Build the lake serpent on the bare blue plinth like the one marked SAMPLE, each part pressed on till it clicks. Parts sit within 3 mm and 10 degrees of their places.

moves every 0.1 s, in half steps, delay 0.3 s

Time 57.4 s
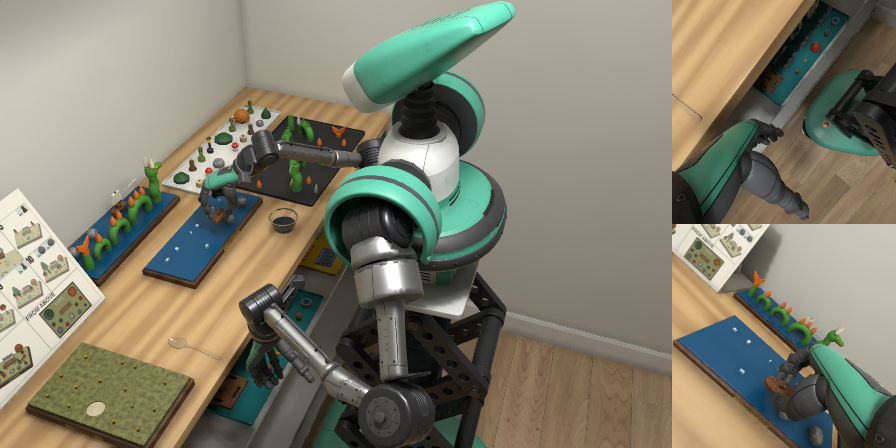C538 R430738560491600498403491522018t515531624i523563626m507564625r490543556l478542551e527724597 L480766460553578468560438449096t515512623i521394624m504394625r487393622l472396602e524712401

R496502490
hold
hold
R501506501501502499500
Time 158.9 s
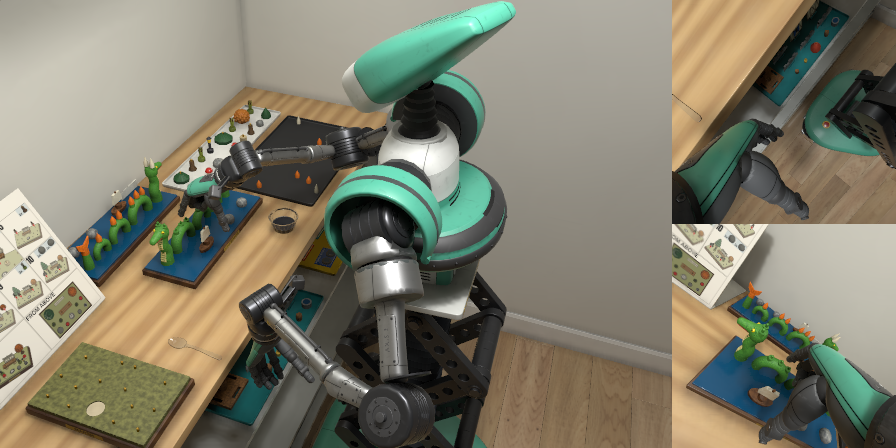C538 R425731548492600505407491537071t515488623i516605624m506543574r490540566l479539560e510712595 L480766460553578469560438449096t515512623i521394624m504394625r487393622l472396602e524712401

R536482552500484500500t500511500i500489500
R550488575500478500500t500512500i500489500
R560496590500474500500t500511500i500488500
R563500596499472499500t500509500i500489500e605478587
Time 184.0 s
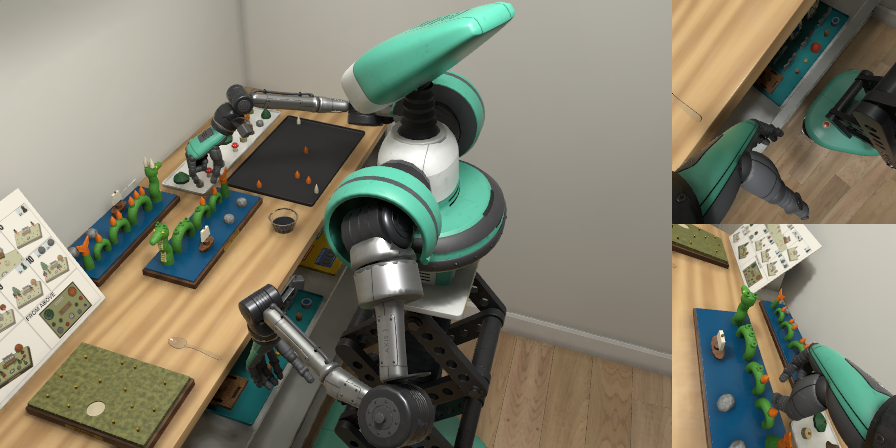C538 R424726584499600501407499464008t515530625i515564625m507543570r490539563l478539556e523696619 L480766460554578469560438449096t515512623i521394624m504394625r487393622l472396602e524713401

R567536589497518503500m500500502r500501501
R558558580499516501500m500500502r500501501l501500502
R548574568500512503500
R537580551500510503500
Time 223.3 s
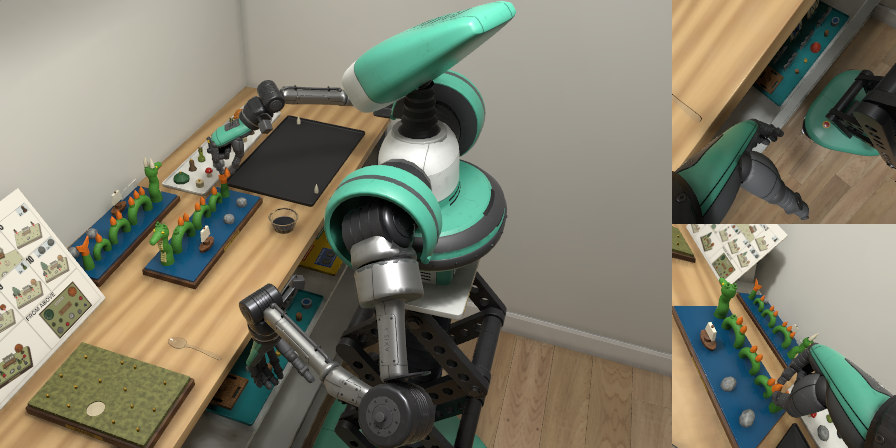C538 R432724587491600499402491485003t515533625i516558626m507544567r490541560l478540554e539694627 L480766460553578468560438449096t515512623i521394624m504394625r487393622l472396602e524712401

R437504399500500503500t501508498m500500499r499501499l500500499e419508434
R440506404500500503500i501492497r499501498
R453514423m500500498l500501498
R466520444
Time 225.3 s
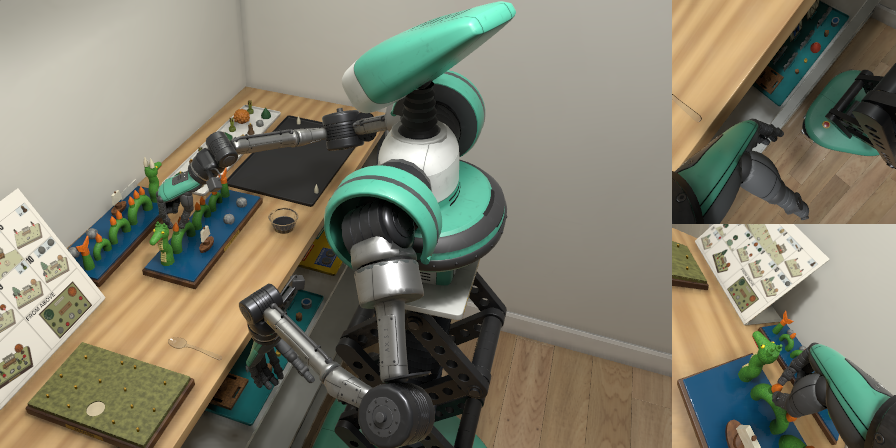C538 R408735549488599499402488484003t515533625i516557626m507544567r490541560l479540554e507702601 L480766460553578469560438449096t515512623i521394624m504394625r487393622l472396602e524712401

R501510501
Rt501507498
R500508500i501493498
R500500500t501508498i501492498m500500499r500501499l500500499
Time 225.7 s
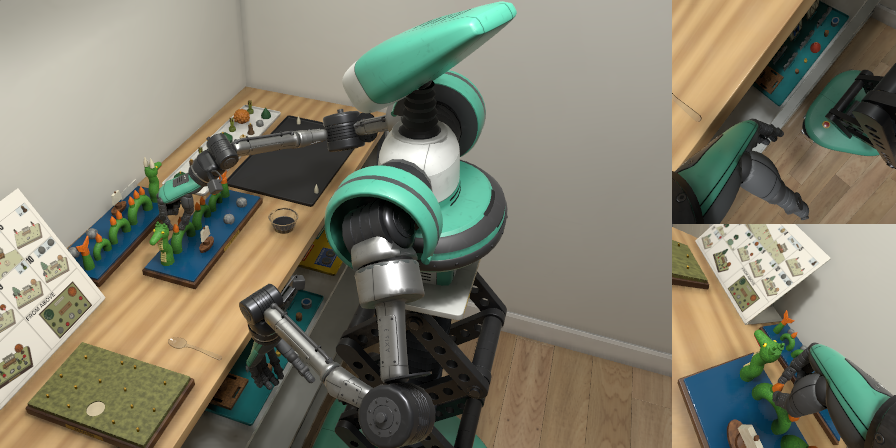C538 R408735548488599499402488484003t515533625i516558626m507544567r490541560l479540554e508703601 L480766460553578469560439449096t515512623i521394624m504394625r487393622l472396602e524712401

R500492500i501491497m500500498r500501498l500501498
R500490500
Rt501507498i501492498
Ri501492498
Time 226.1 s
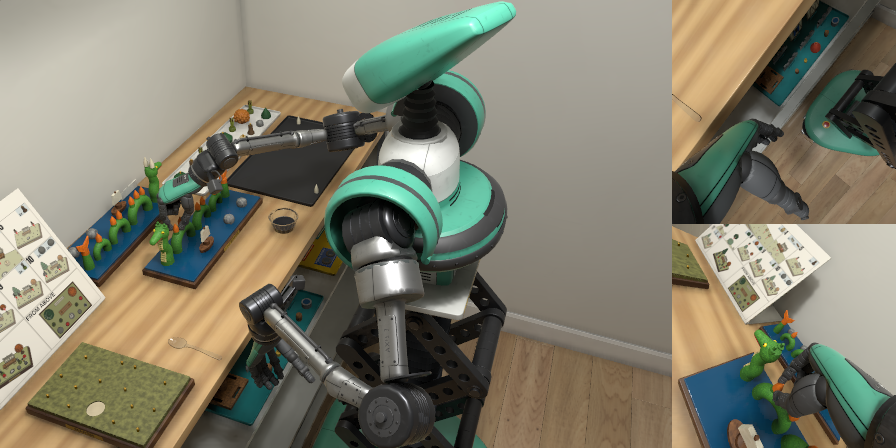C538 R408735548488599499402488484002t515534625i516558626m507544567r490542560l479540554e508703601 L480766460553578469560439449096t515512623i521394624m504394625r487393622l472396602e524712401

R501494501t501509497
Rm500500499r500500499
R500498500i501491497
Rt501505499i501494498
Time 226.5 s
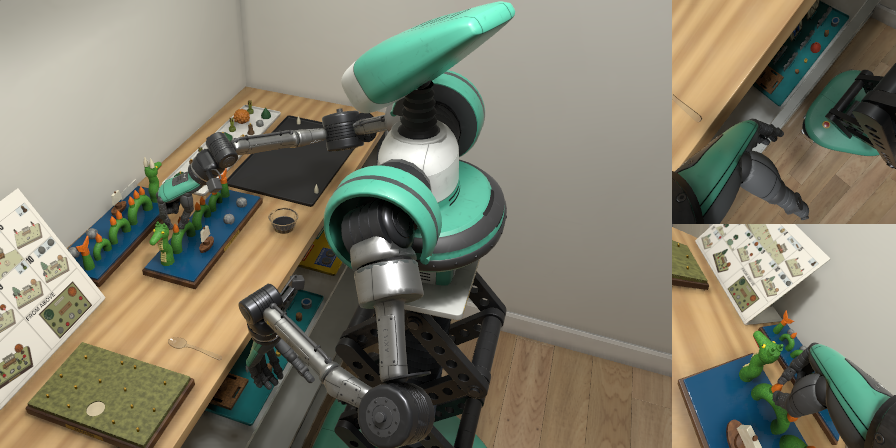C538 R408734549488599499402488484002t515534625i516557626m507544565r490542558l478541553e507703601 L480766460554578469560438449096t515512623i521394624m504394625r487393622l472396602e524712401

R500502500t500501500i500498500r500500501
R501504499t500499500i500501500m500500501
Rt500499500i500502500
R500504500t500498500i500502500
Rt500497500i499502500
Rt500495500i499506500m500500501r500500501l500499501
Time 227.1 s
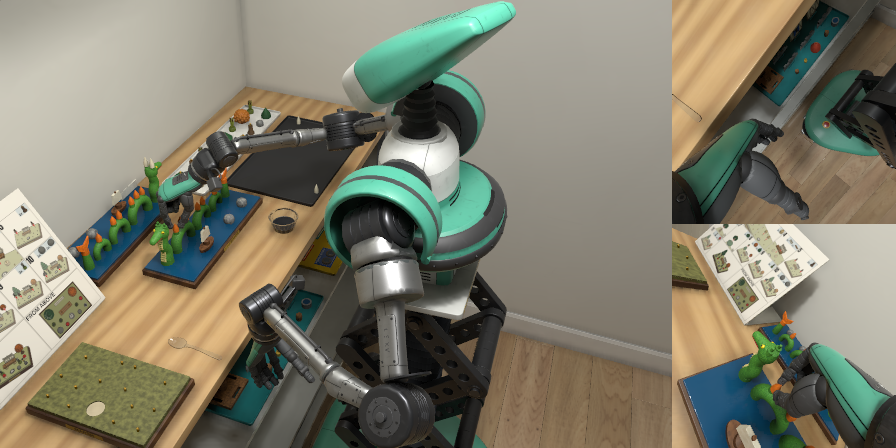C538 R408734549488599499402488484002t515534624i516558626m507544565r490542558l478541552e507703601 L480766460553578469560439449096t515512623i521394624m504394625r487393622l472396602e524712401

Ri499506499m500498503r500500502l500500503
R500498500t501498500i500504499m500499504r500501503l500500503
R500490500t500501500i500501500m499499504r500501503l500500503
R500480500t500501500m499499503r500500502
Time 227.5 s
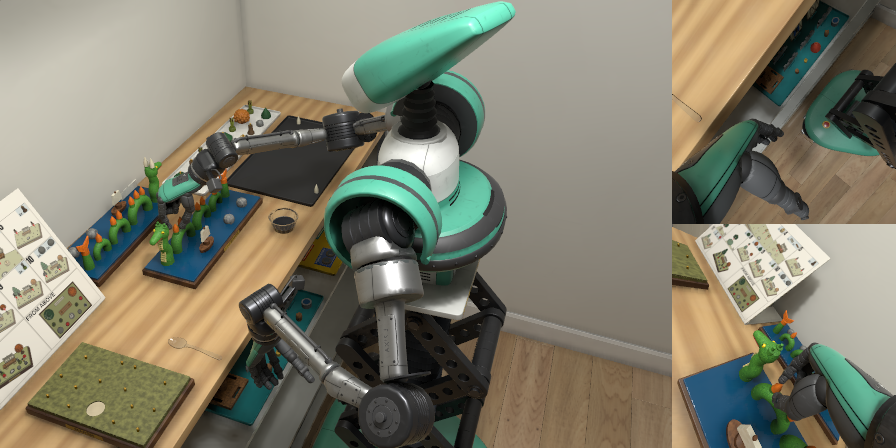C538 R408735549488599499402488484007t515531624i515561626m507544566r490542559l478541553e508703601 L480766460554578469560438449096t515512623i521394624m504394625r487393622l472396602e524712401

R503462503i500499500m500500502r500500502l500500502
R509448506501498499500m500500502e494474514
R523448520501492499500r500499501l500500501
R541458535500484500500t500497500i500502500m500501502r500499501
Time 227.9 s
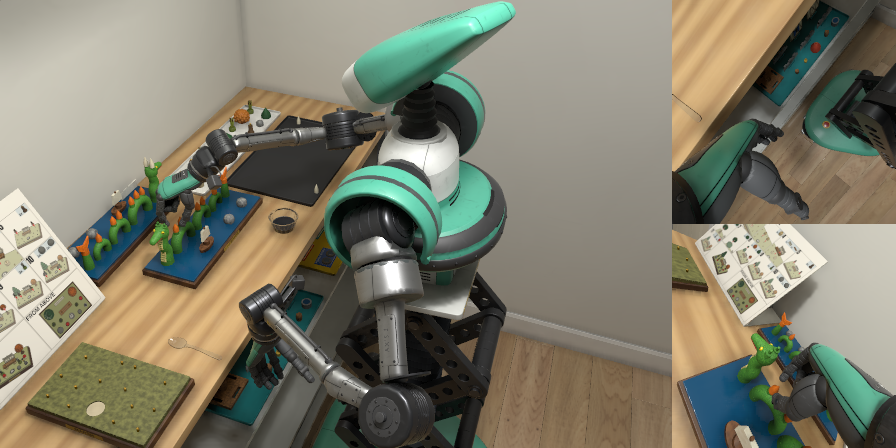C538 R408732549488599499402488484009t515530624i515565626m506542571r490543562l478541557e507702601 L480766460554578469560438449096t515512623i521394624m504394625r487393622l472396602e524712401

R565478553499476499500
R582496567500470497500t500498500r500499501l501499501
R592508574500468497500m500501501
R594514576500466497500r500499501
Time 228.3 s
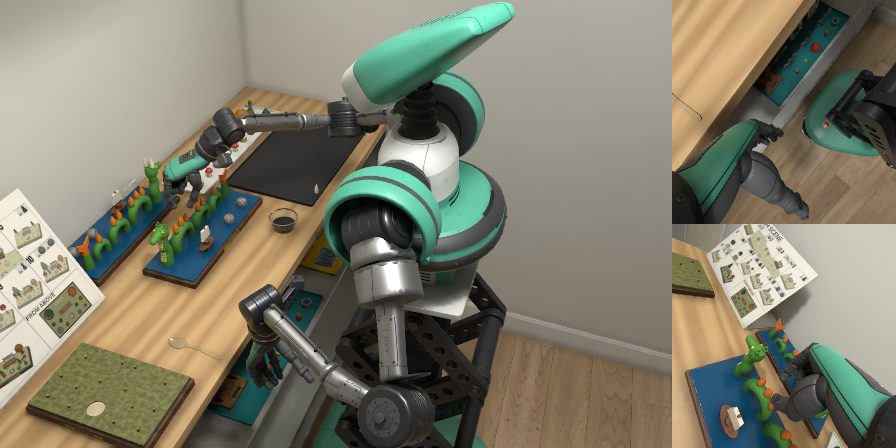C538 R415722554488599499404488475011t515528624i515565626m506543573r490542564l478541558e510698607 L480766460554578469560439449096t515512623i521394624m504394625r487393622l472396602e524712401

R594518576500466497500r500499501l500499501
R594520576500466497500
R594524576501466496500
R592528574501466496500
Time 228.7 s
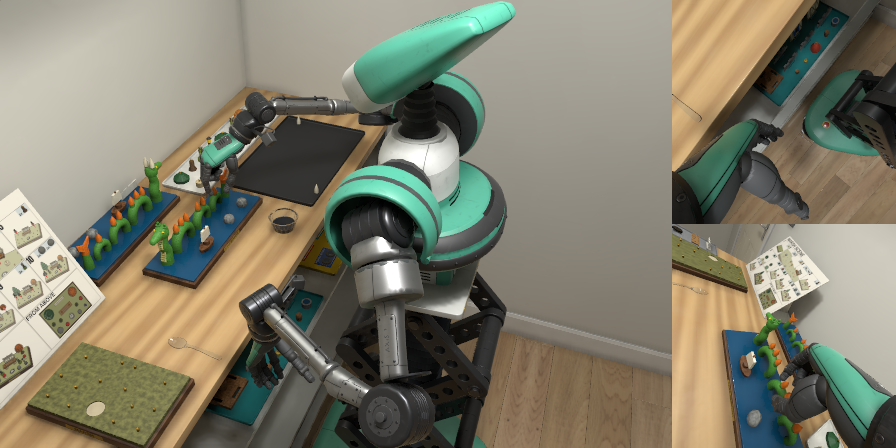C538 R435724570490599496412489453013t515527624i515566626m507544574r490541565l479540559e529697622 L480766460554578469560438449096t515512623i521394624m504394625r487393622l472396602e524712401

R592530574500466497500
R592532574500466497500
R591534573501468496500
R590536574501468496500
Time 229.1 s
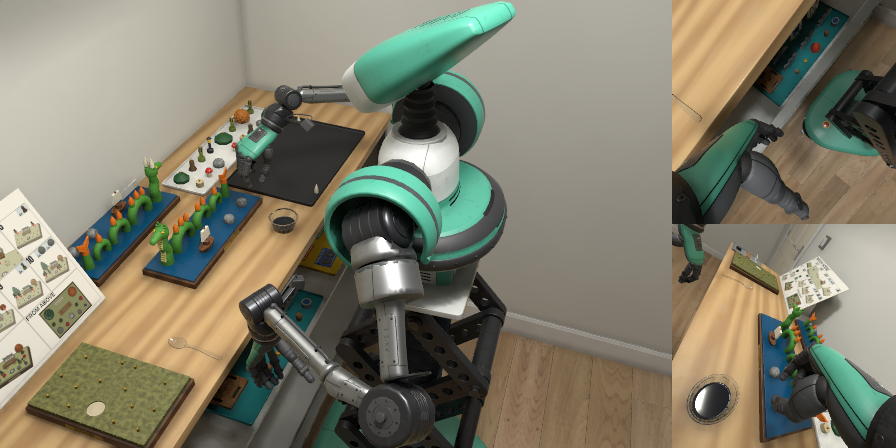C538 R455729586493600495427491432013t515527624i515566626m507544574r490540566l478539560e551692631 L480766460554578469560438449096t515512623i521394624m504394625r487393622l472396602e524712401

R588540573500468497500
R584542569500468497500
R570542558500474497500
R554540545500480497500
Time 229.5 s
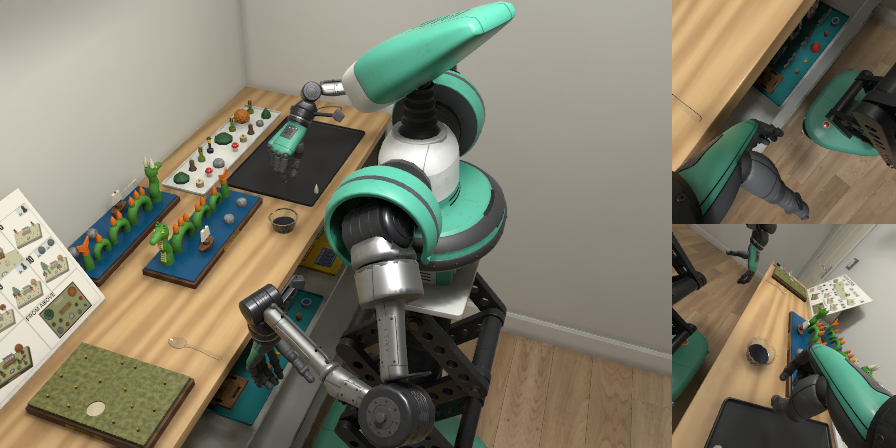C538 R475736601495600495445493417013t515527624i515566626m507544574r490540566l478539560e569682633 L480766460554578469560439449096t515512623i521394624m504394625r487393622l472396602e524712401

R534532528501488499500
R516522513501494499500
R507510504
hold
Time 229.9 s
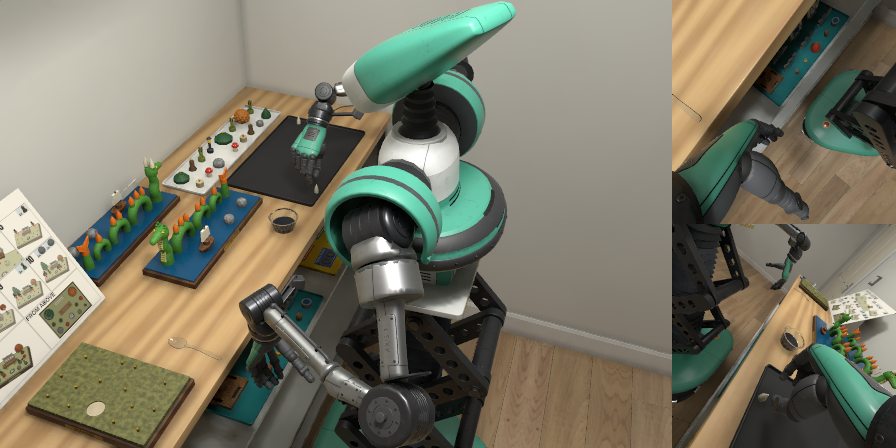C538 R489745613497600494460493408013t515527624i515566626m507544574r490540566l478539560e576676633 L480766460554578469560439449096t515512623i521394624m504394625r487393622l472396602e524712401

R500500500
R500500500
R500500500
R500506500
R500514500501500499500
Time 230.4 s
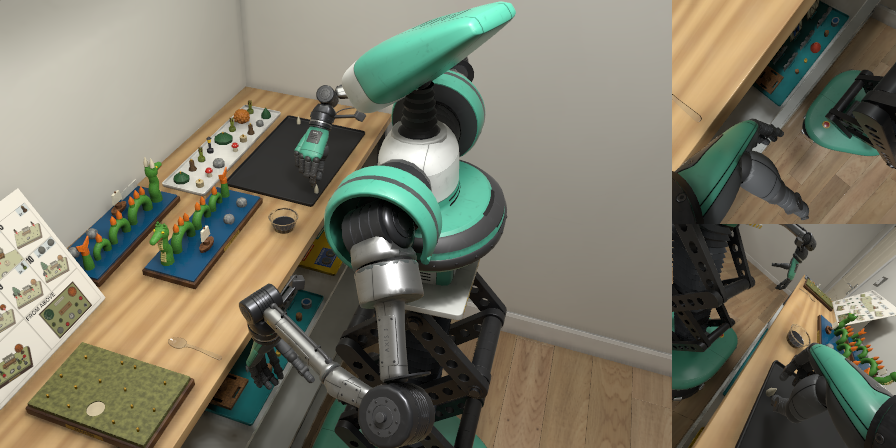C538 R490747613497600494462494408013t515527624i515566626m507544574r490540566l478539560e576676633 L480766460553578469560439449096t515512623i521394624m504394625r487393622l472396602e524712401

R500524500
R499530499
R499524499
R500514500
R500506500
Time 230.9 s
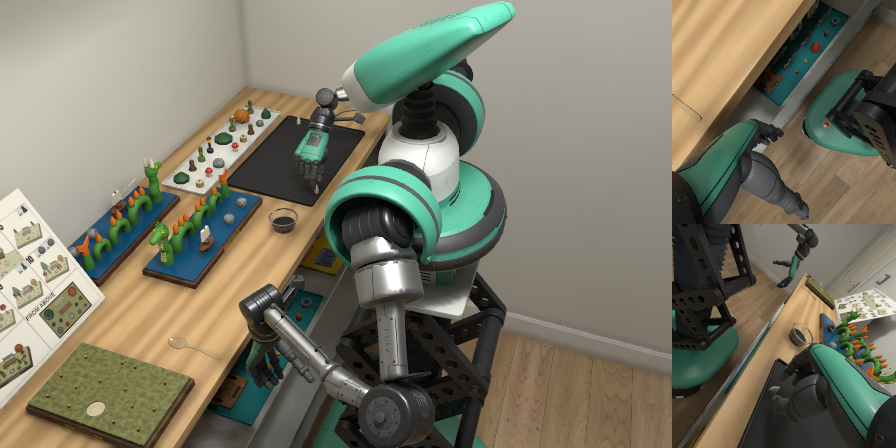C538 R490750613498600495462494408013t515527624i515566626m507544574r490540566l478539560e575677633 L480766460553578469560439449096t515512623i521394624m504394625r487393622l472396602e524712401

R500502500
hold
Rt500503500i500497500
Rt500505500i500494500
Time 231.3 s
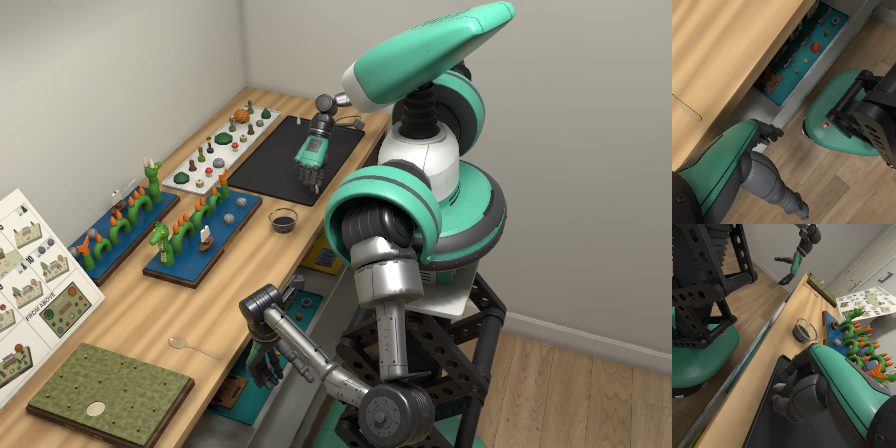C538 R490754613498600495462495408013t515527624i515566626m507544574r490540566l478539560e574679632 L480766460553578469560439449096t515512623i521394624m504394625r487393622l472396602e524712401

hold
Rt500505500i500494500
Rt500505500i501494500
Rt500505500i501494500
Rt500505500i501495500
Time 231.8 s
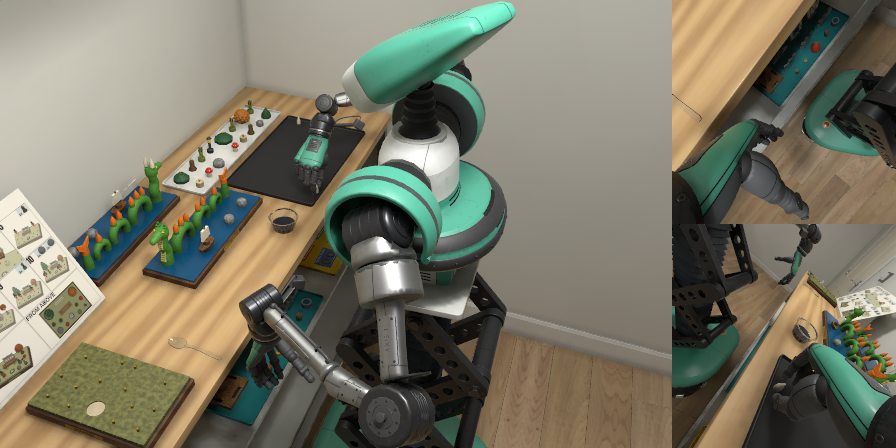C538 R490754614498600495462495408007t515530624i515561626m507544574r490540566l478539560e574679632 L480766460553578469560439449096t515512623i521394624m504394625r487393622l472396602e524712401

Rt501505498i501495498
Rt501508497i501492496m500500497r500500497l501500497
hold
Rt501509498i501491498m500500497r500500497
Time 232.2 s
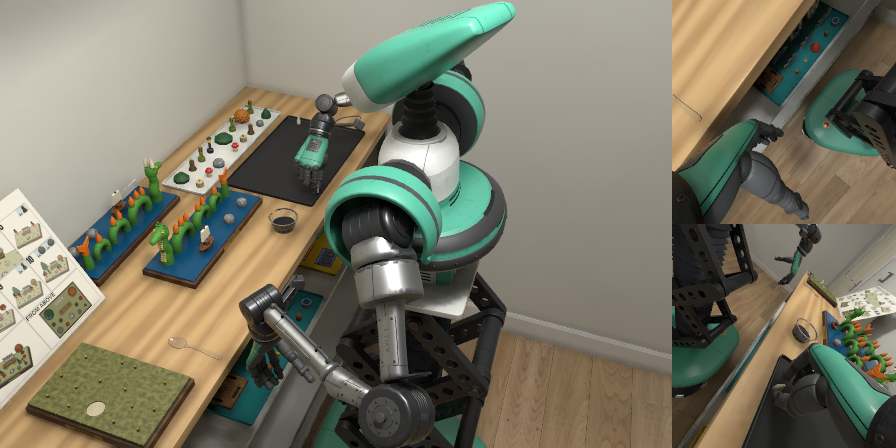C538 R490753614498600495462495408002t515533625i516557627m507544574r490540566l478539560e574679632 L480766460553578469560439449096t515512623i521394624m504394625r487393622l472396602e524712401

Ri501492498m500500497r500500497l501501497
Rm500500497
R500498500m500500497r500500497l500500498
R500494500m500500497r500501498l500500498
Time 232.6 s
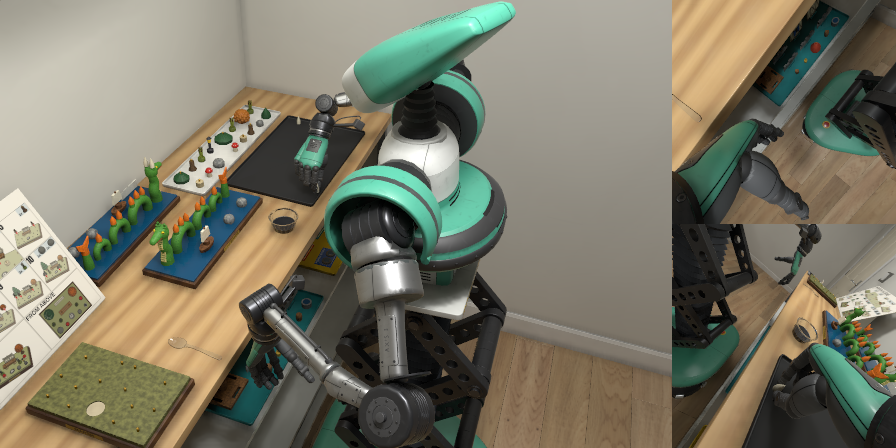C538 R490754614498600495462495408001t515534624i516556626m507544571r490540563l479539557e574679632 L480766460553578469560439449096t515512623i521394624m504394625r487393622l472396602e524712401

R500488500t501508498i501493498m500500497l500501498
R500484500t501506498i501495498l500501499
R500482500m500500501r499501500l500501501
R500484500r499501501
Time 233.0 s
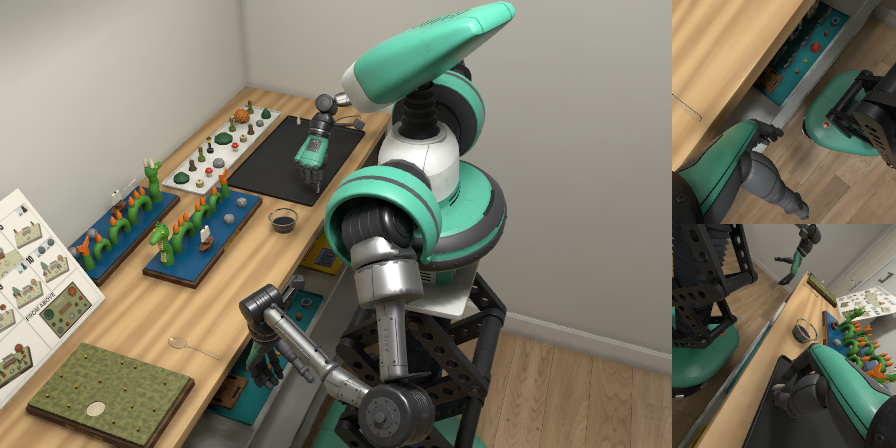C538 R490753613498600495462495408001t515534625i516556626m507544568r490540560l479539554e575679632 L480766460553578469560438449096t515512623i521394624m504394625r487393622l472396602e524712401

R500490500l500500501
hold
hold
hold
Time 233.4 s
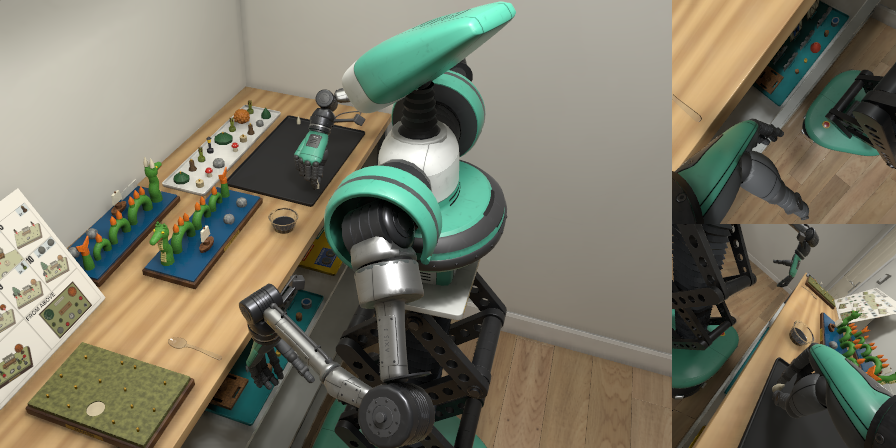C538 R490750613498600495462495408001t515534624i516556626m507544567r490541559l479541554e575677633 L480766460553578469560439449096t515512623i521394624m504394625r487393622l472396602e524712401

R493492493500502500500
R484484485
R466474469500502500500
R447464451500504500500e469522503
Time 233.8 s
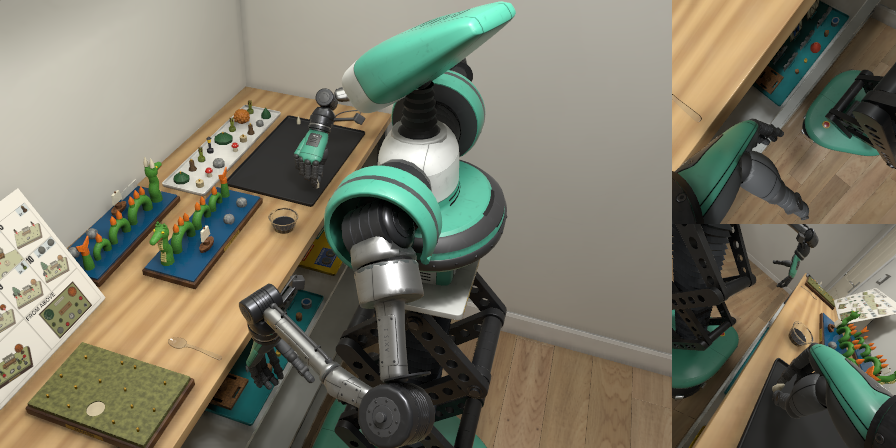C538 R490749613498600495462495408001t515534624i516556626m507544567r490542560l478541554e575677633 L480766460553578469560438449096t515512623i521394624m504394625r487393622l472396602e524712401

R432456435500506500500e453534502
R420452427499506501500e438546498
R416456423499506501500
R415458424499508501500
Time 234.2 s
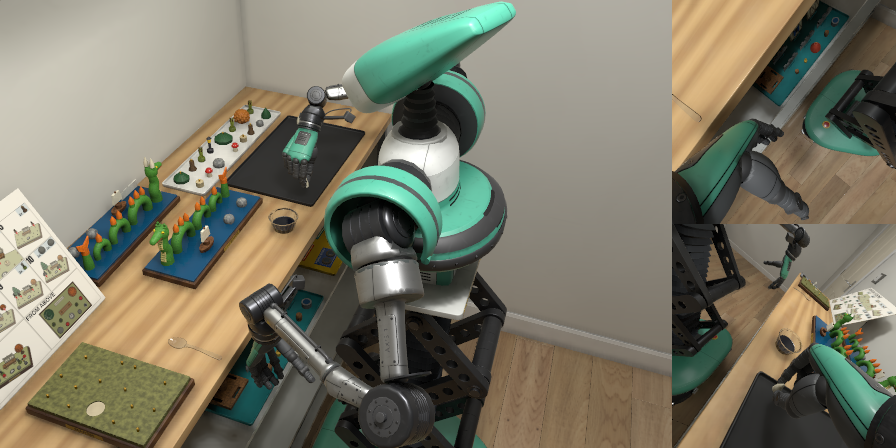C538 R481743605498600495459495409001t515534624i516556626m507544567r490542560l478541554e571681633 L480766460553578469560439449096t515512623i521394624m504394625r487393622l472396602e524712401

R416460423499508501500
R415462421499506501500
R413464420500508503500t501507498i501493498
R413466420500508503500
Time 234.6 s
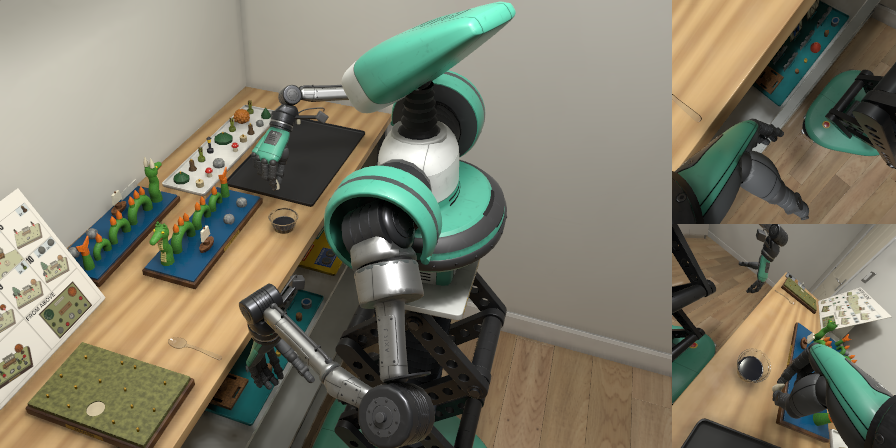C538 R462733588498600494455494411001t515534624i516556626m507544567r490542560l478541554e555691631 L480766460553578468560438449096t515512623i521394624m504394625r487393622l472396602e524712401

R413468420499508501500t501508498i501492498m500500499r500500499e406502461
R413470420499506501500t501509498i501491497l500500499e405494454
R412472421497506503500m500500498r500501498e409492447
R410476420499508504500l500501499
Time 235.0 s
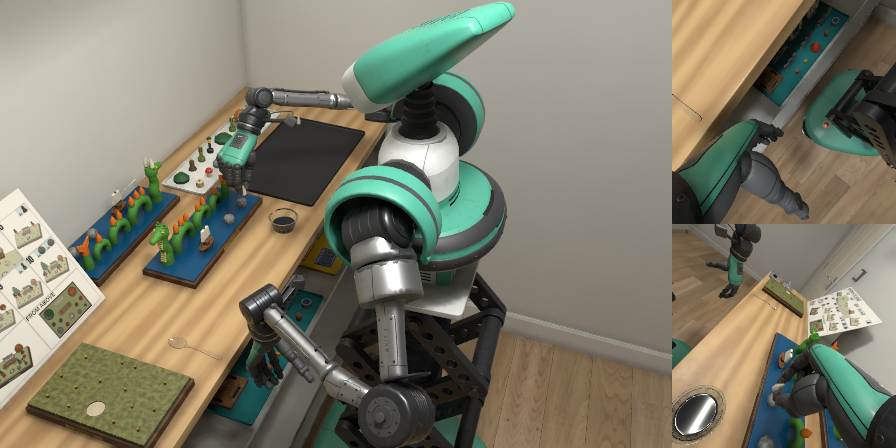C538 R445726573497600494451493413001t515534624i516556626m507544567r490542560l478541554e534696625 L480766460553578468560438449096t515512623i521394624m504394625r487393622l472396602e524712401

R410478420500508503500
R413480420499508501500
R420486427499508501500
R433492440499506504500
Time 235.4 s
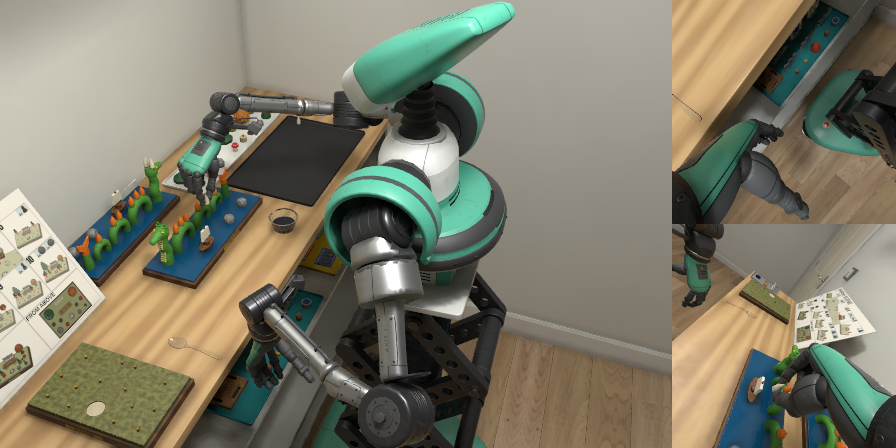C538 R424720553496600493446492416001t515534625i516556626m507544565r490542558l478541553e513694613 L480766460553578468560438449096t515512623i521394624m504394625r487393622l472396602e524712401

R453498459
R473502476500502503500
R489504492
R497502500t501508498i501493498l501500499
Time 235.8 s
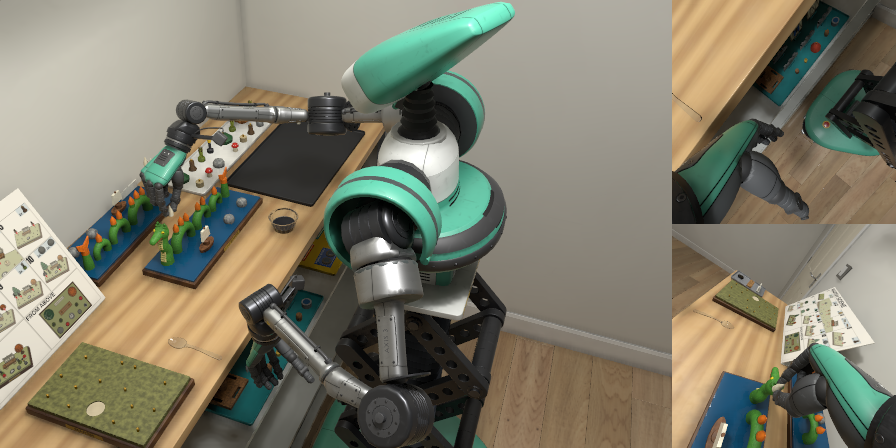C538 R408717538495600493442492419001t515534625i516556626m507544565r490543558l478542553e498689596 L480766460553578468560438449096t515512623i521394624m504394625r487393622l472396602e524712401

Rt501506499i501495499l501499500
Rm500500501r500499501l501499501
R500502500i501493498m500500502r500499502
R500508500l500500502
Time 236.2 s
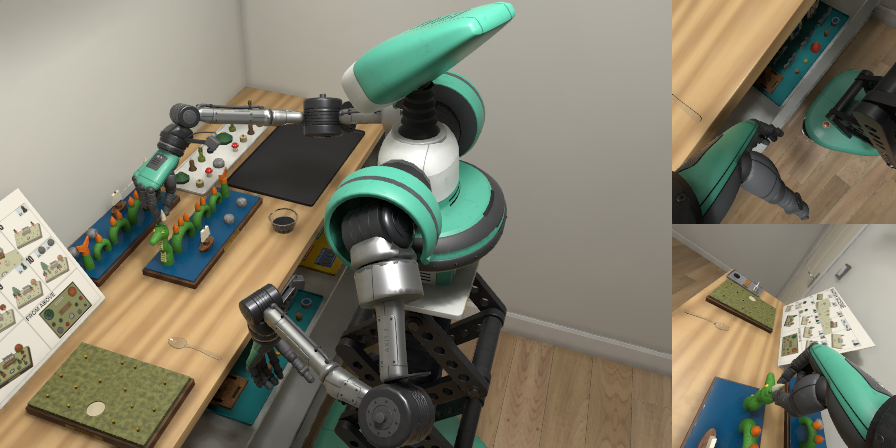C538 R405717536495600493442491419001t515534625i516556626m507544565r490543558l478541552e495688592 L480766460553578469560438449096t515512623i521394624m504394625r487393622l472396602e524712401

R500514500
R500516500
R500516500
R500516500
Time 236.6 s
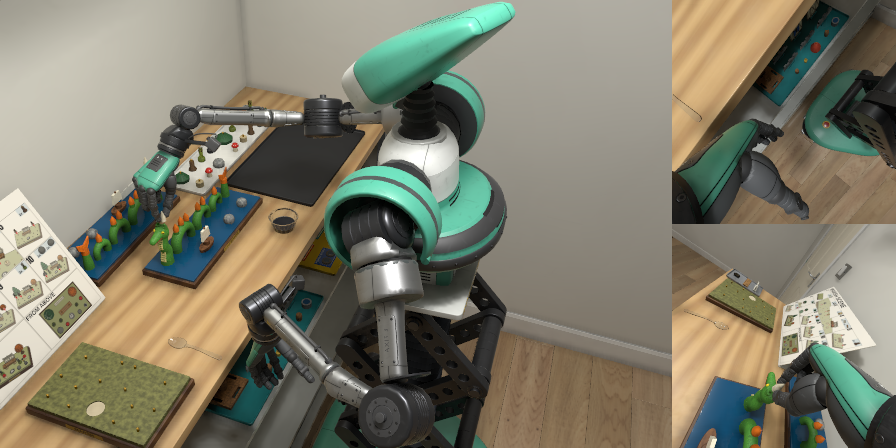C538 R405718536495600493442491419001t515534625i516556626m507544567r490542560l478541554e495689592 L480766460554578469560438449096t515512623i521394624m504394625r487393622l472396602e524712401

R500516500
R500512500
R500512500
hold
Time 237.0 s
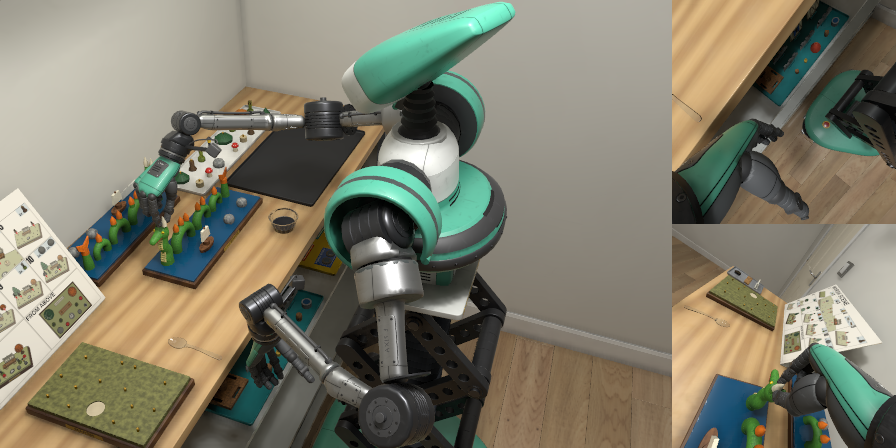C538 R405722536494600493442491419001t515534625i516556626m507544567r490542560l478541555e496690592 L480766460554578469560439449096t515512623i521394624m504394625r487393622l472396602e524712401

Rt500507498m500500501
R500508500i501493498
R500506500t501508497i501492497m500500499r500500499l501500499
R500498500t501508497i501491497m500500498
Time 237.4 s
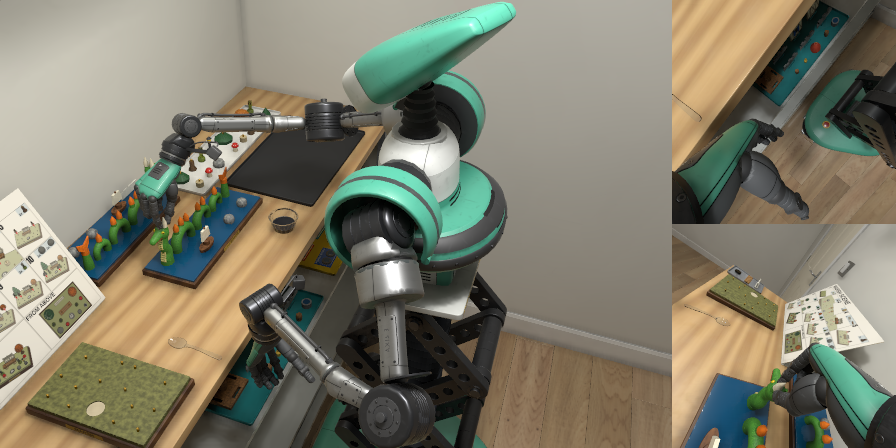C538 R405723536494600493442491419001t515534625i516556626m507544567r490542560l478541555e496691592 L480766460553578469560439449096t515512623i521394624m504394625r487393622l472396602e524712401

R500490500m500500498r500501498l500500498
R500488500t502508498m500500498
R500488500t501506499i501494498m500500499
Ri501493498l501500500
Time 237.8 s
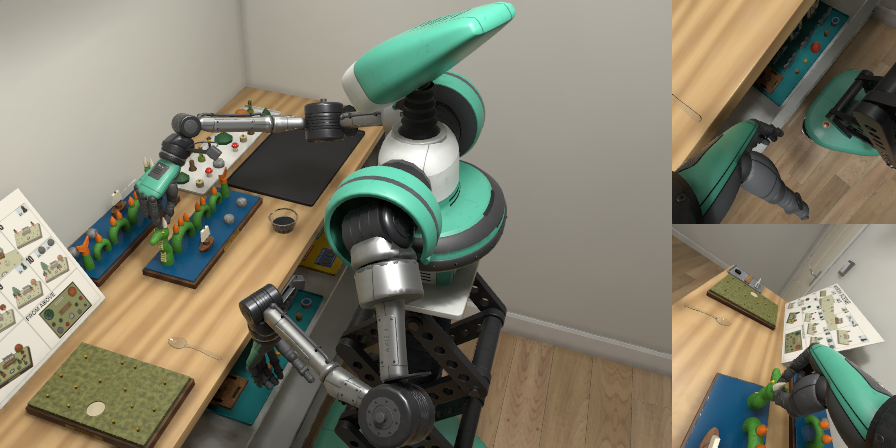C538 R405723536495600493442491419000t515535624i516556626m507544566r490542559l479541554e496691592 L480766460554578469560438449096t515512623i521394624m504394625r487393622l472396602e524712401

Rt501508498i501492498
Rt502509497
Ri502491497
Rt501506499i501493498
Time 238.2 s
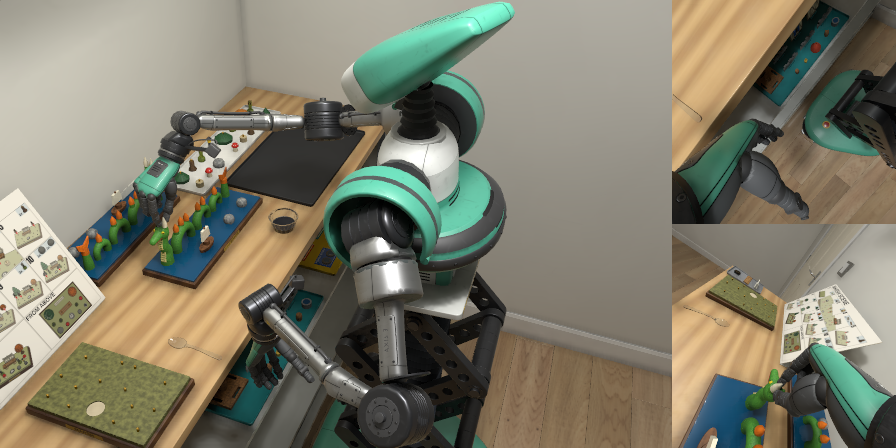C538 R405722536494600493442491419000t515535625i516555626m507544565r490542558l478541553e496691592 L480766460554578469560438449096t515512623i521394624m504394625r487393622l472396602e524712401

R501502499t500502500i500498500
Rt500499500i500501500
R503504500t500499500i500502500
Rt501498500i500502500
Rt500498500i499505500
